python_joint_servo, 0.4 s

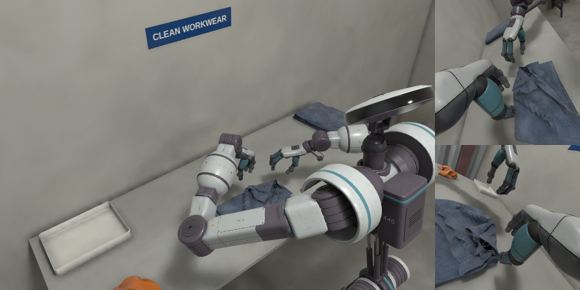R joints 46 63 -57 118 62 -26 0, 591 -158 955, 23 28 -93, 61 70 36, 61, tips 21 17 153, 30 98 154, 6 99 154. L joints 66 43 -56 112 74 -74 -12, 608 71 1038, 0 9 -100, -34 94 8, 55, tips 22 -20 153, 30 -96 155, 6 -96 155. Torso joints 550. Base. Camera -425 934 2176, 67 -46 -58, -59 -80 -4
right.servo_j([0.808, 1.108, -0.994, 2.066, 1.089, -0.462, 0.001])
right.gripper.move(0.061)
right.move_thumb(0.021, 0.017, 0.153)
right.move_index(0.030, 0.098, 0.154)
right.move_middle(0.006, 0.099, 0.154)
left.servo_j([1.150, 0.746, -0.986, 1.947, 1.286, -1.289, -0.217])
left.gripper.move(0.055)
left.move_thumb(0.022, -0.020, 0.153)
left.move_index(0.030, -0.096, 0.155)
left.move_middle(0.006, -0.096, 0.155)
torso.move(0.550)
base.move(0.000, 0.000, 0.000)

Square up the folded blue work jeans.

right.servo_j([0.559, 0.905, -0.802, 2.080, 0.551, -0.518, 0.359])
right.move_index(0.030, 0.099, 0.155)
right.move_middle(0.006, 0.098, 0.154)
left.servo_j([1.150, 0.746, -0.986, 1.948, 1.286, -1.289, -0.216])
left.move_thumb(0.021, -0.020, 0.153)
left.move_middle(0.006, -0.097, 0.154)
